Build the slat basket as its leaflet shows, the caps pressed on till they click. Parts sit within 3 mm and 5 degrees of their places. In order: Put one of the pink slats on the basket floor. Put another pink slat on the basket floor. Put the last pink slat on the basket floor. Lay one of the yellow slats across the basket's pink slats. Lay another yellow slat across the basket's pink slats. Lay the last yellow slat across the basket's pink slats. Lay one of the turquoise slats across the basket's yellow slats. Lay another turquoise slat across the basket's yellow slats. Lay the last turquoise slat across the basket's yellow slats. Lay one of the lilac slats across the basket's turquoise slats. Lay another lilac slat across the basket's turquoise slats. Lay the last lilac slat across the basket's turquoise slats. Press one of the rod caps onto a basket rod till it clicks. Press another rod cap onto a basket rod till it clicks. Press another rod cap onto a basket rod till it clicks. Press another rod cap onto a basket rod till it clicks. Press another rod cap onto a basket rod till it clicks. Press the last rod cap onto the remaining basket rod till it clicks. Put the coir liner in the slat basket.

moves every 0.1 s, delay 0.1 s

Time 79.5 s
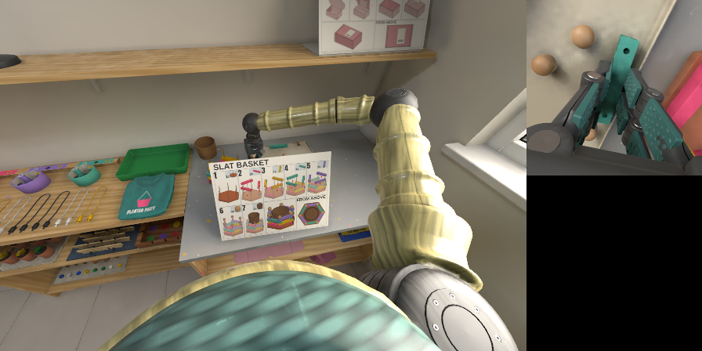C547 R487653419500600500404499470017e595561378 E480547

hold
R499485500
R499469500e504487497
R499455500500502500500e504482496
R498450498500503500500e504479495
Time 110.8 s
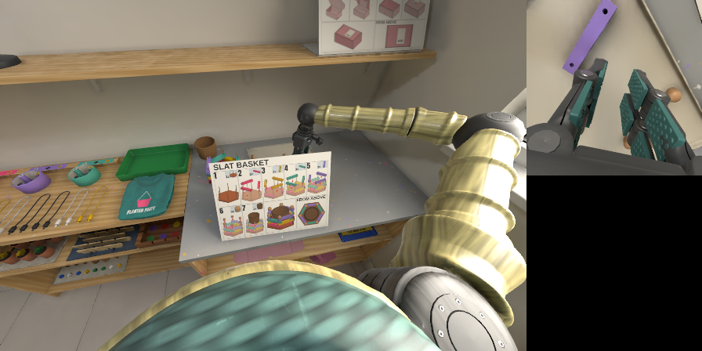C547 R546642417499600500429499430027e644564346 E480547

R523505506500520499500e511506489
R516503504500518499500
R508501502500511500500
hold
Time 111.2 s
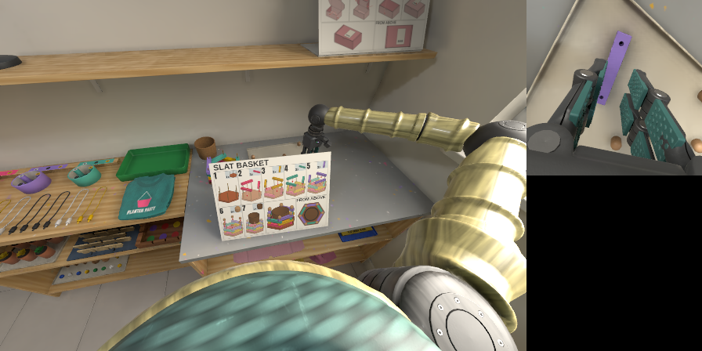C547 R555644419499600500413499451028e647566342 E480547

hold
hold
R499512500
R498524500
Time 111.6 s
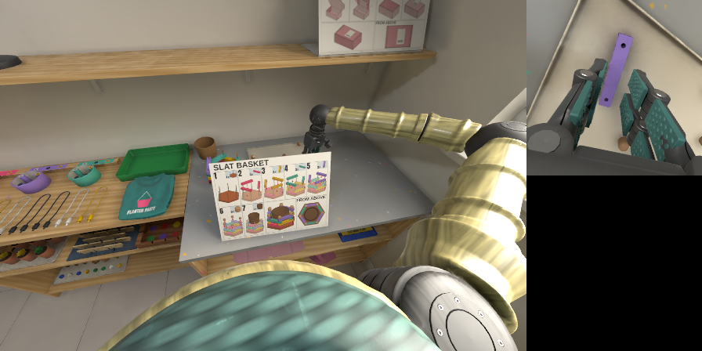C547 R556646420499600500412499453028e647566343 E480547

R499527500
R499522500
R499513499
R499505499
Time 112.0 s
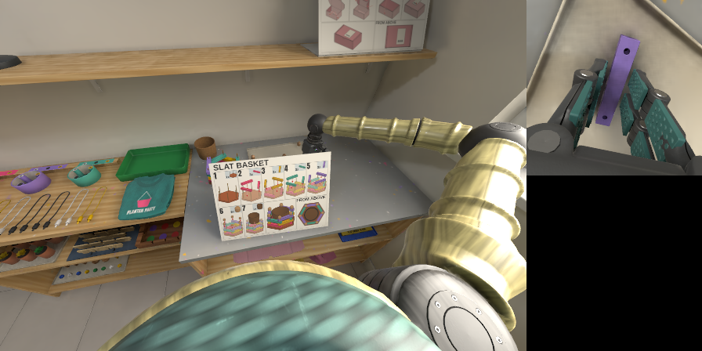C547 R555656420499600500412499452027e645568344 E480547

hold
hold
R500499500500500499473
hold
hold
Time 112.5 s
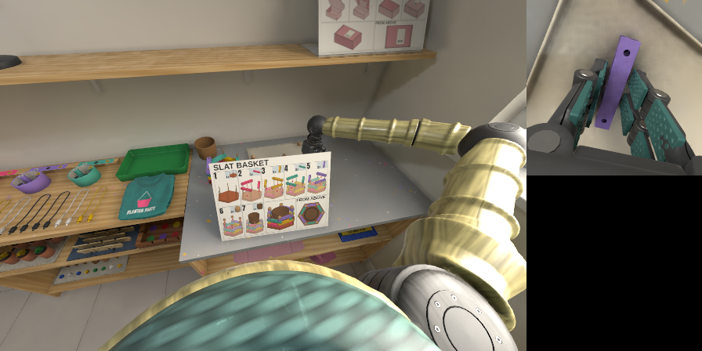C547 R556656420500600500412500452023e645568344 E480547

hold
hold
hold
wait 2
R497484499
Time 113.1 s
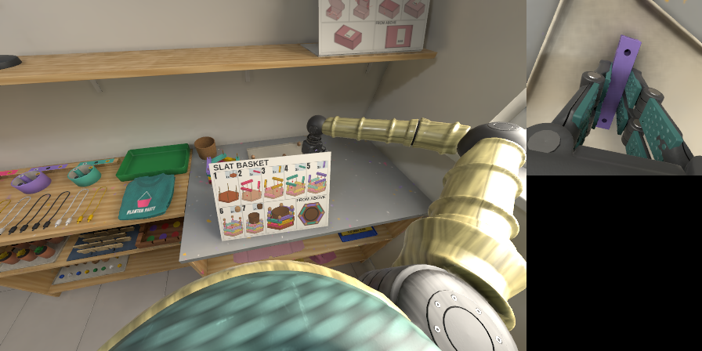C547 R556656420500600500412500452017e645568344 E480547

R493469500e502497498
R479463501500496500500e493493507
R464467501500491500500
R451473503500489500500
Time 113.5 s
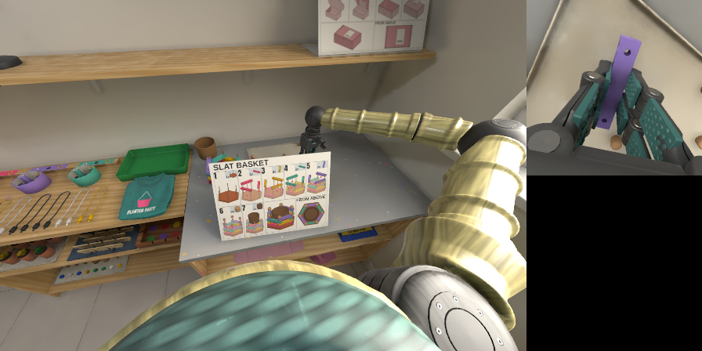C547 R547642420500600501415500447017e642564347 E480547

R445480503500489500500
R444485503500489500500e463490531
R445486502500489500500e463494529
R445486502500489500500
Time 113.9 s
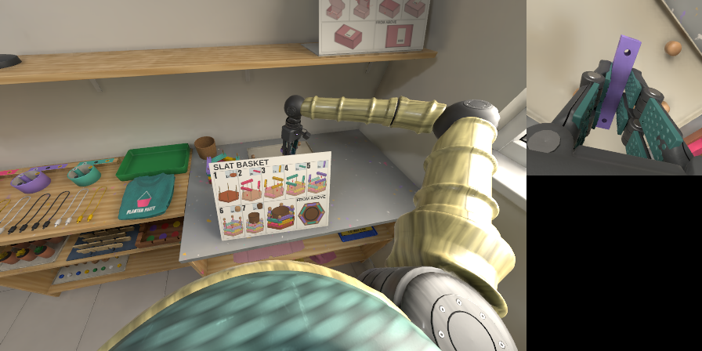C547 R524634421500600500425500434017e627559360 E480547

R445485503500489501500
R445484503500490501500e459491524
R444485503501490500500e457492523
R444489502501489500500e455494522
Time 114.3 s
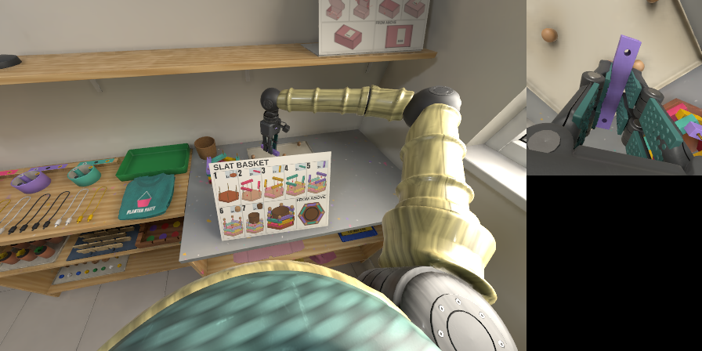C547 R500628422500600500436500423017e608555371 E480547

R444491503500489501500e454494520
R443494503500489501500e452497519
R443498503501489500500e451498517
R444501502501489500500e450499515
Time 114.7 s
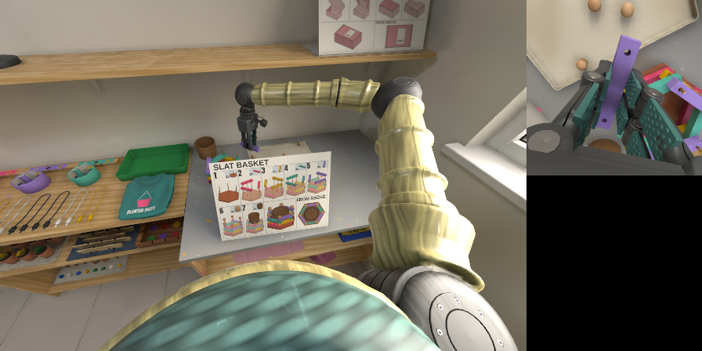C547 R475626424500600500450500413017e587553380 E480547

R447501502500489501500e454501512
R458500502500489501500e462502509
R470501501501490500500e474502505
R485501500501494500500
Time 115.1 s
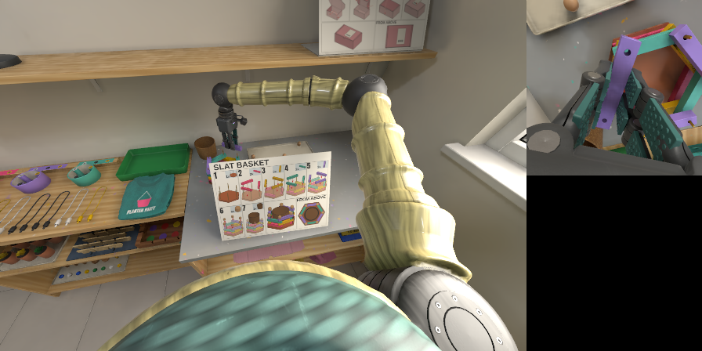C547 R457626424500600500465500406017e570554384 E480547

R496500500
hold
hold
R500508500
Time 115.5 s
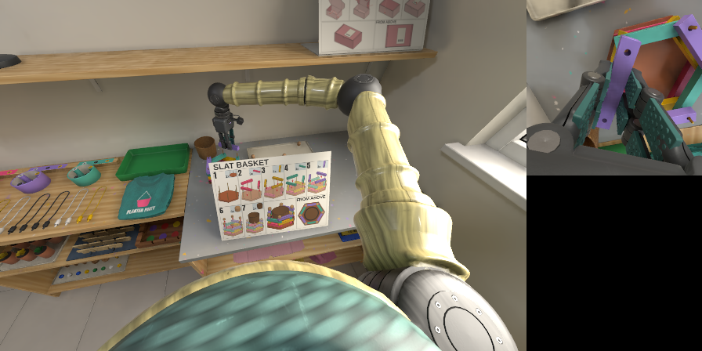C547 R456626424500600500466500406017e569553384 E480547

R501515499
R501516499
R500512500
R499513500e497509502
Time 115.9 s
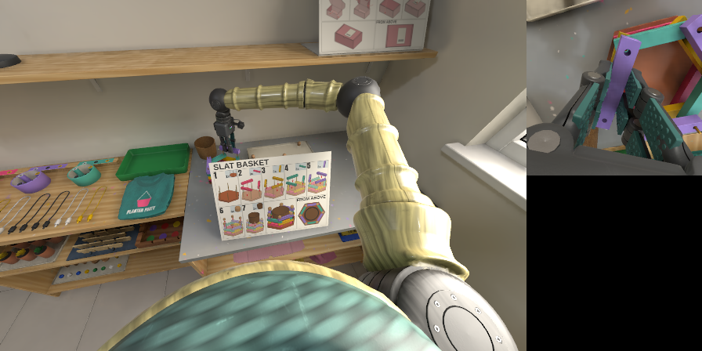C547 R456632424500600500466500406017e568555384 E480547

R499516499e498511502
R500516499
R500512500500500500500
R500506500
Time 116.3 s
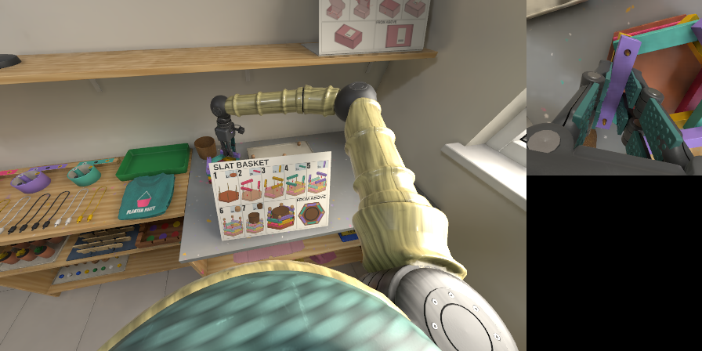C547 R456639424500600500466500406017e568559385 E480547

hold
hold
R500500500500500500510
hold
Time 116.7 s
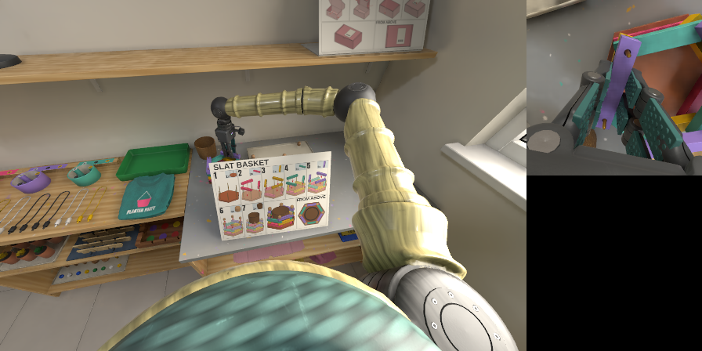C547 R456639424500600500466500406017e568559385 E480547

hold
R500500499
R500497499
R501484499
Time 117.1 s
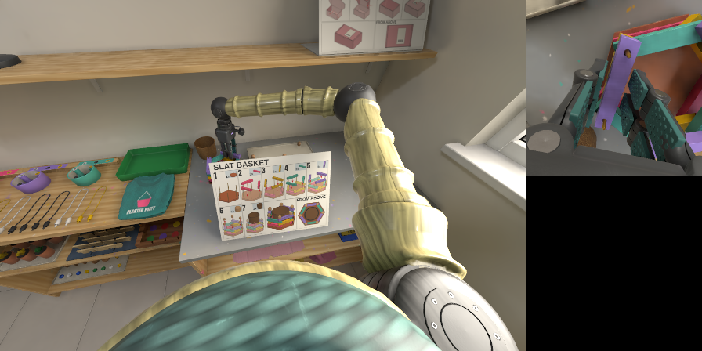C547 R456639424500600500466500406027e568559385 E480547

R505470499500500500504e508487497
R520470495e524488494
R537480490e539491491
R548491487e548496488
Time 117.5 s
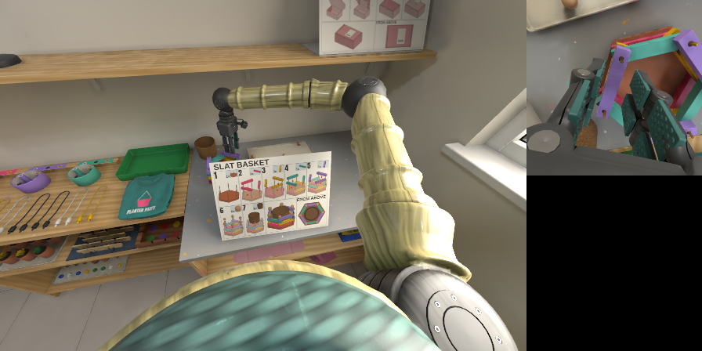C547 R464628422500600500466500406031e578554382 E480547

R552500486e551502486
R550510486
R548517487
R543526488e540512485
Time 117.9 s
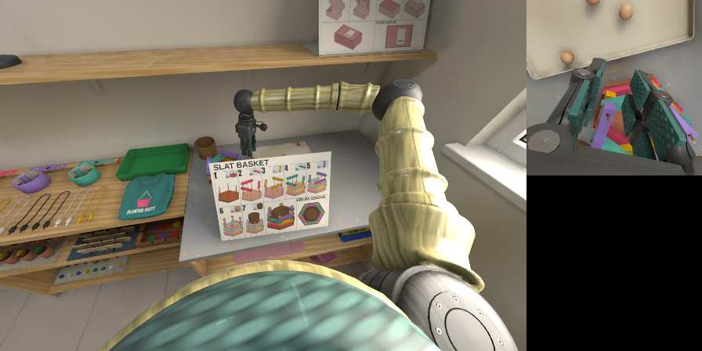C547 R486632417500600501466500406031e598555376 E480547

R537529490e533515487
R529526492e524513490
R520518494
R510510496500500500500
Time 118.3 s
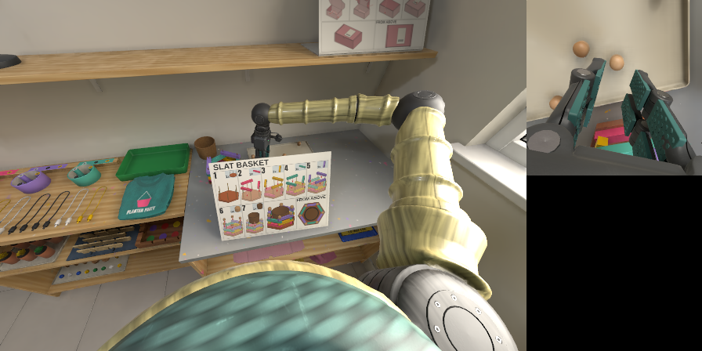C547 R499642413500600500466500406031e609561371 E480547

hold
hold
hold
hold
R499512500
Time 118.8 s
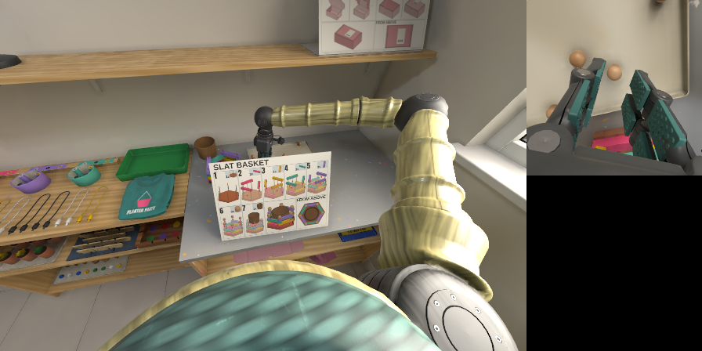C547 R500643413500600500466500406031e610561371 E480547

R499525500
R500529500e496512503
R500525499e498512502
R500514499e499508501
